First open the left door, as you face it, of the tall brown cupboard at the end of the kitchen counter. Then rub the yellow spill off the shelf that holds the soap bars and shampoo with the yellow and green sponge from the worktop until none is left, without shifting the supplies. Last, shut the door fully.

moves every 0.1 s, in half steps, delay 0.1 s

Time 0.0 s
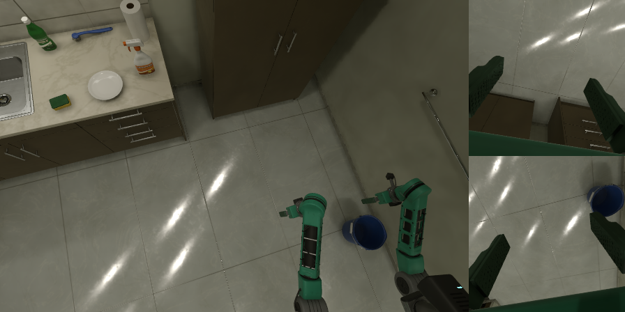C574 R689782282500600500596500528104e699754195 L591785267500600500404500471104e590746176

hold
E509497
E530490
E550483
E554481
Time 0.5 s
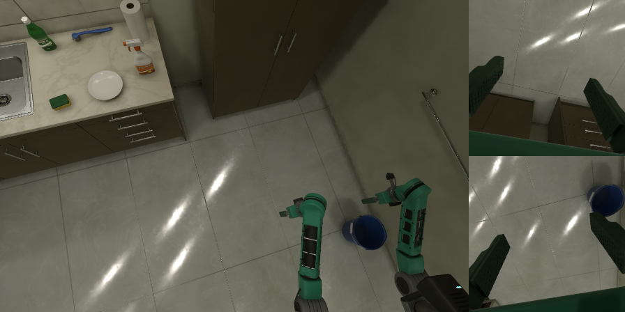C574 R689782282500600500596500528104e699754195 L591785267500600500404500471104e590746176

E539486
hold
hold
hold
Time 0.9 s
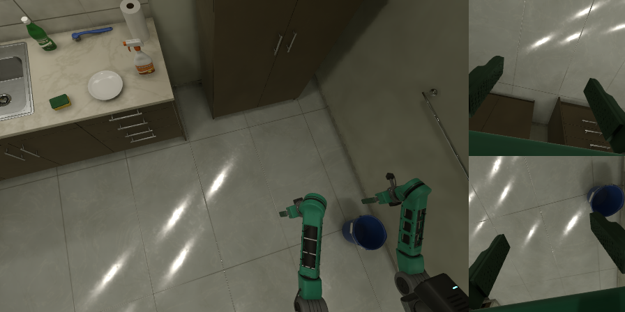C574 R689782282500600500596500528104e699754195 L591785267500600500404500471104e590746176

hold
hold
hold
hold
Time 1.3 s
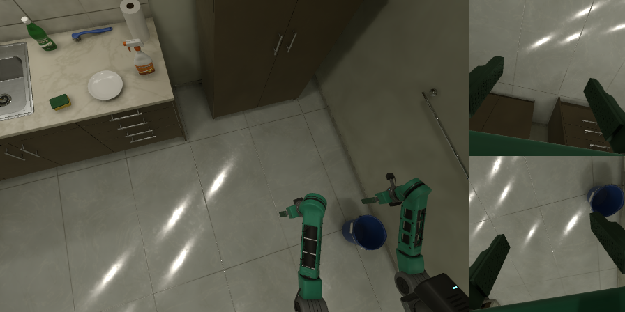C574 R689782282500600500596500528104e699754195 L591785267500600500404500471104e590746176

B504500503
B511500509
B519500516
B527500522
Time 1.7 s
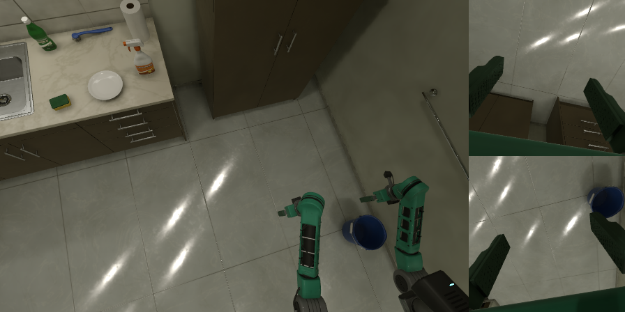C574 R685782287500600500595500531104e697754200 L587785270500600500405500469104e588746178

B534500527
B540500532
B546500537
B552501541
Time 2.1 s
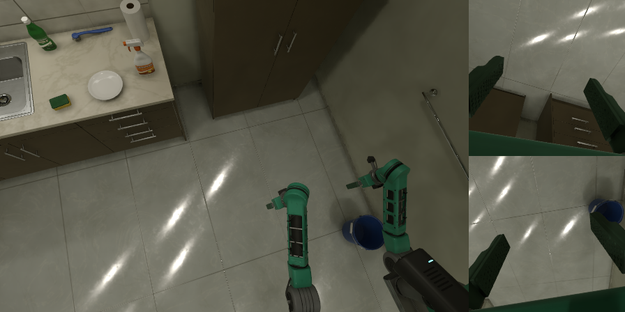C574 R667782306500600500592500540104e687754221 L571785280500600500408500460104e580746189

B557501545
B561501549
B565502552
B567502555
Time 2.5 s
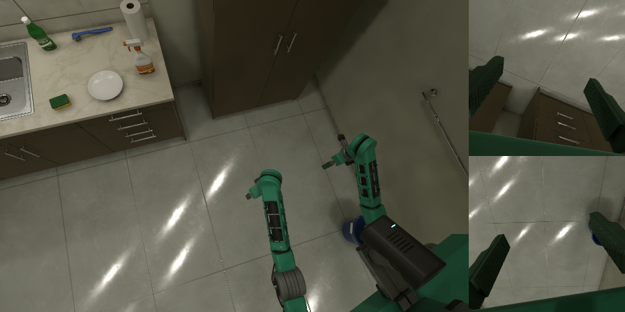C574 R636782332500600500585500553104e668754251 L544785292500600500415500447104e567746204

B570502557
B572502558
B572502557
B571502558
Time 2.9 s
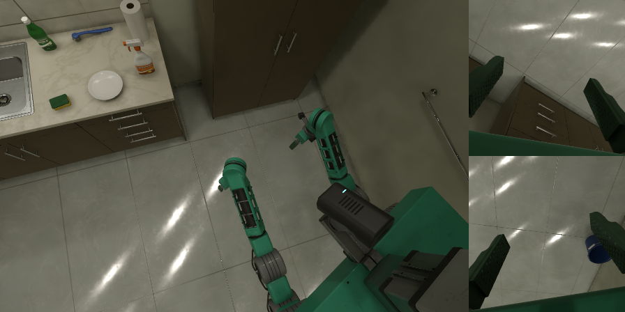C574 R593782357500600500575500567104e639754282 L510785302500600501425500433104e548746218

B570502557
B569502556
B567502553
B563502551
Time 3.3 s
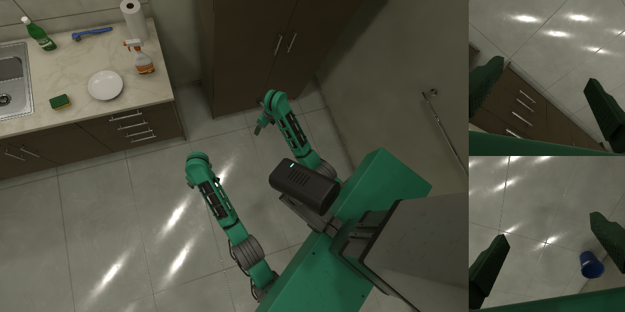C574 R549782374500600500562500578104e607754308 L476785305500600501438500422104e528746229

B558502547
B553501543
B549500539
B543500535
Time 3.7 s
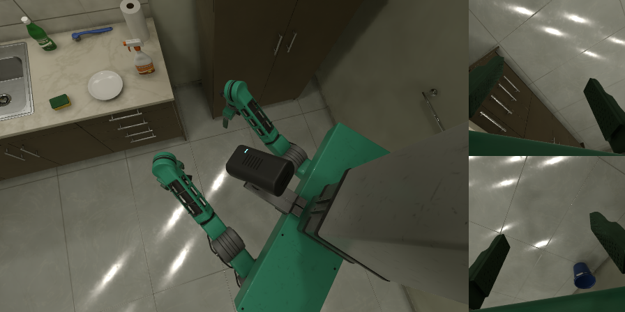C574 R512782381500600500551500586104e579754324 L450785304500600500449500414104e511746235

B537500530
B530500524
B522500518
B515500512
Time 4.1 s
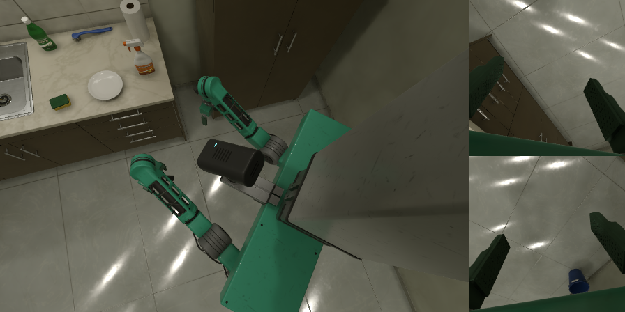C574 R491782383500600500545500590104e562754331 L434785301500600500456500410104e501746238

B507500506
B503499503
B505495506
B511489512
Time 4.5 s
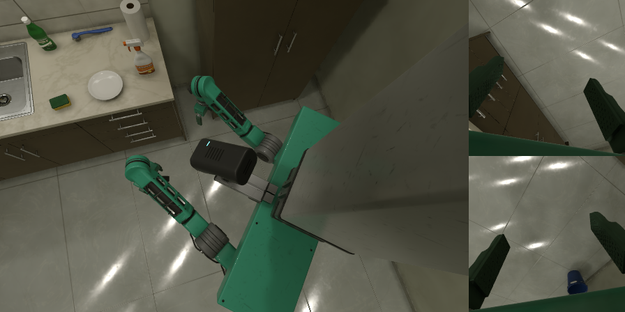C574 R488782383500600500543500590104e558754333 L432785300500600500457500410104e499746239

B517484518
B522479523
B526475528
B531471534
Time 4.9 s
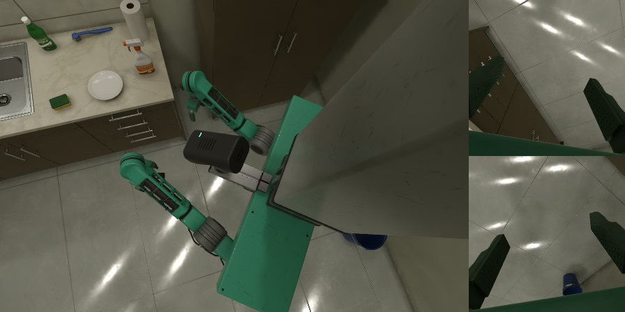C574 R475782390500600500537500593104e549754344 L425785304500600500463500407104e497746246

B535467539
B540463543
B544461546
B547458550
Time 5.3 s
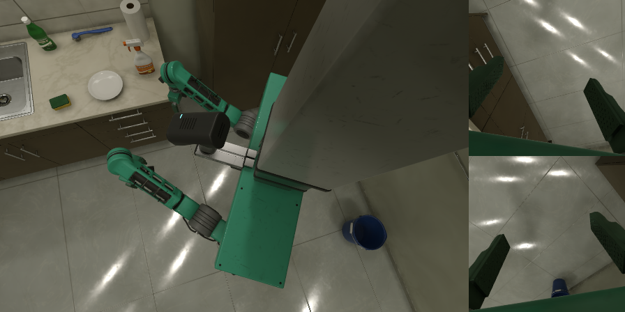C574 R451782400500600500525500597104e530754364 L412785308500600500475500403104e490746260

B548456552
B550454554
B553453556
B553453557
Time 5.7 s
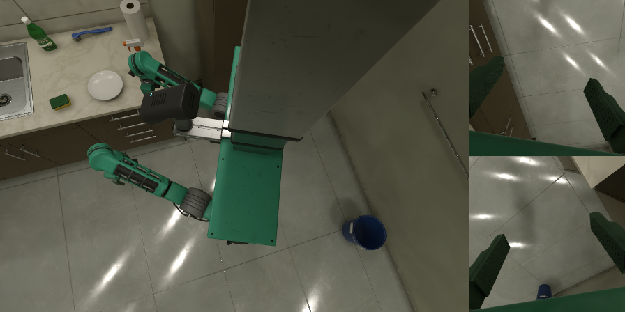C574 R418782409500600500509500600104e502754386 L395785312500600501492500400104e480746277

B553452558
B553452557
B553453556
B551455554
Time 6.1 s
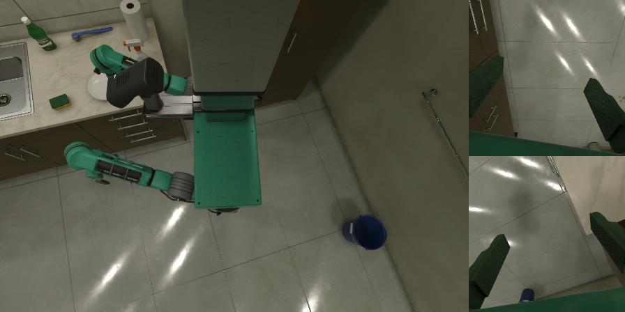C574 R382782411500600500491500600104e469754403 L376785312500600500509501400104e466746292

B549456553
B546458550
B543460546
B539463543
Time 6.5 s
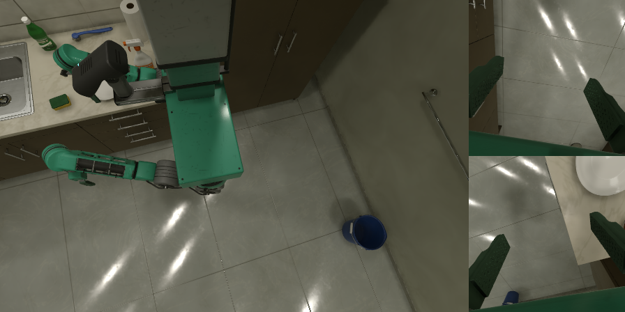C574 R350782408500600500476500597104e437754413 L360785309500600500524500403104e451746303

B535468538
B531471534
B526476528
B521480523
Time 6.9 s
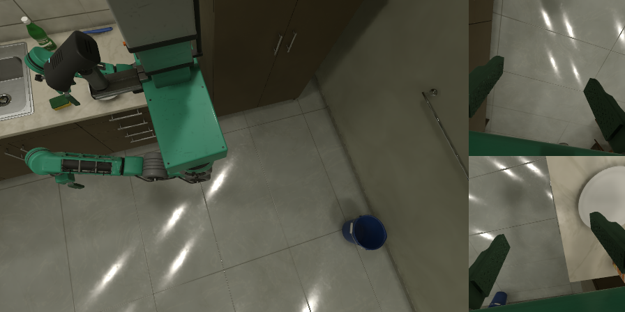C574 R329782403500600500466500594104e415754418 L349785306500600500534500406104e441746309

B516484518
B510489512
B505495506
hold
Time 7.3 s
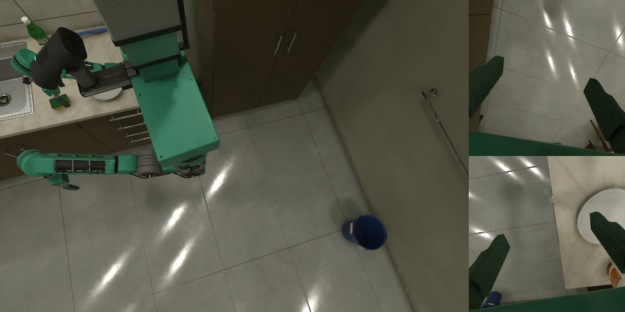C574 R321782401500600500462500593104e407754419 L345785304500600500538500407104e436746312

hold
hold
hold
hold
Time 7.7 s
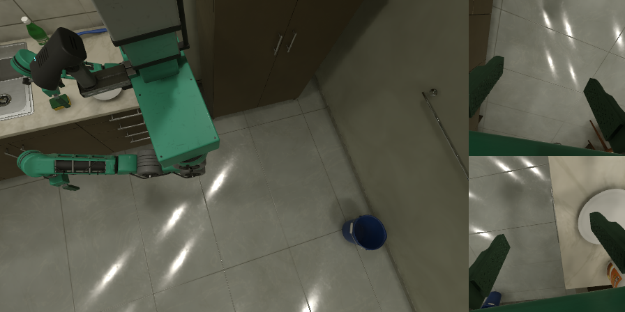C574 R322782401500600500462500593104e407754419 L345785304500600500538500407104e437746311

R487506510500500500491
R471514523500498500500
R453522537500496500500
R442528548500496500500e458506509
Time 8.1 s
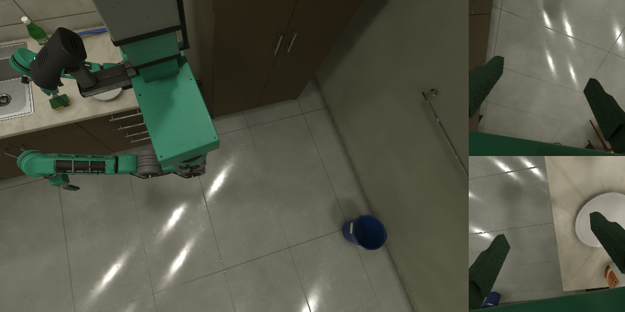C574 R317784405500600500461500592099e403755419 L345785304500600500538500407104e436746311

R432532557500496500500e454500512
R423536562499496502500
R420538565499494502500
R421536563501494503500
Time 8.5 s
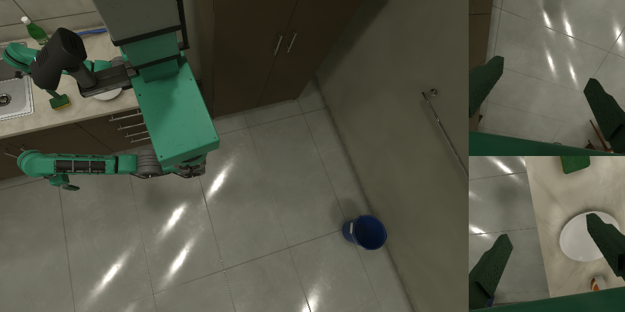C574 R302791417501600499458501591095e392755422 L345785304500600500538500407104e437746312

R429532558501494503500
R439528549
R454524540
R467516528501498503500
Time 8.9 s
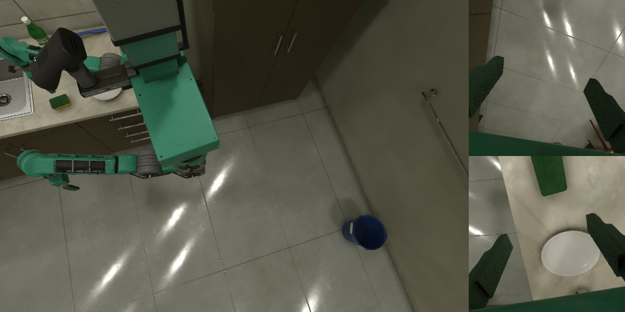C574 R290797427501600500456500590095e382754425 L345785304500600500538500407104e436746312

R481510514
hold
hold
hold
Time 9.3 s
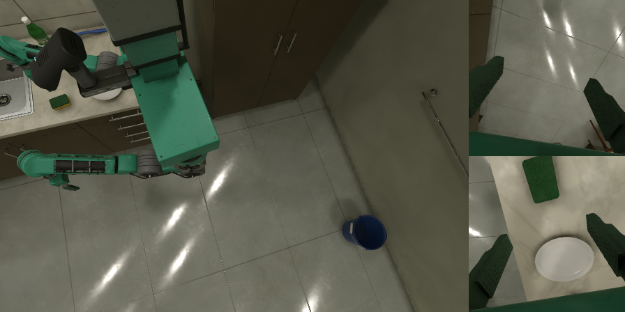C574 R287798429500600500455500589095e380754426 L345785304500600500538500407104e436746311

R500502500 L500504500
R500514500e502510501 L500516500e500514500
R500532500e502526501 L500532500e500530500
R502550501e502540501 L502548501e502544501
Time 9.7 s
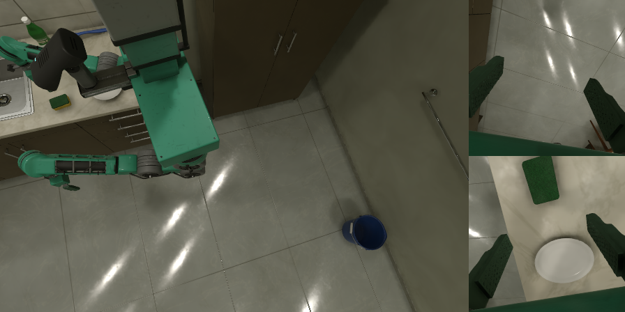C574 R287801429500600500455500589095e380756426 L345788304500600500538500407104e436749311

R500552500e500546500 L500550500e502546501
R500546500e500544500 L500546500e500546500
R500542500e500544500 L498542499e500544500
R500544500e500544500 L500544500e500544500
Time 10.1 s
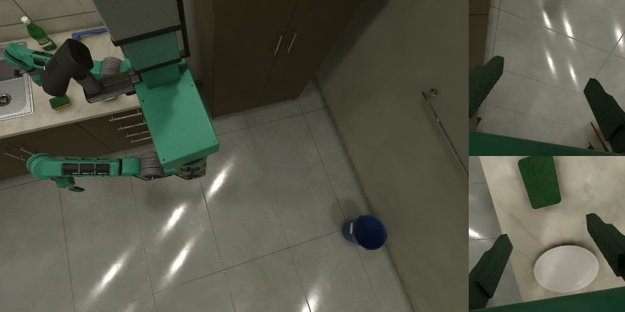C574 R287811429500600500455500589095e380766426 L345798304500600500538500407104e437758311

R500544500e500544500 L500542500e500542500
R500540500e500542500 L500540500e500542500
R500534500e500540500 L500534500e500538500
R500522500e497530501 L500524500e498528499
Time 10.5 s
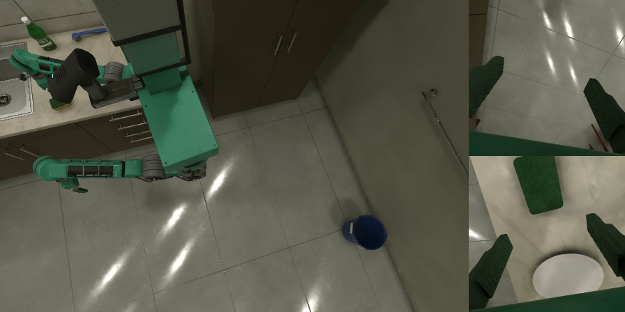C574 R287819429500600500455500589095e380774426 L345806304500600500538500407104e437767311

L500508500
hold
hold
hold
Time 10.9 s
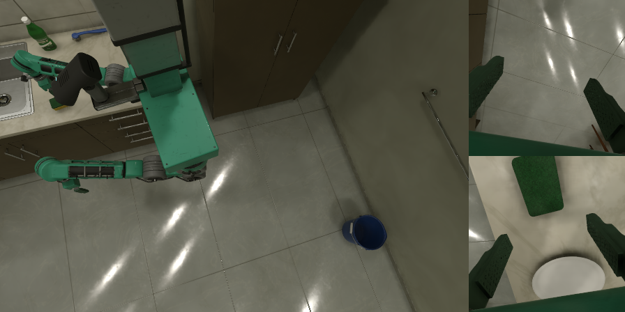C574 R287820429500600500455500589095e380776426 L345807304500600500538500407104e436768311

hold
R490514494498500499493
R478528489
R468544483
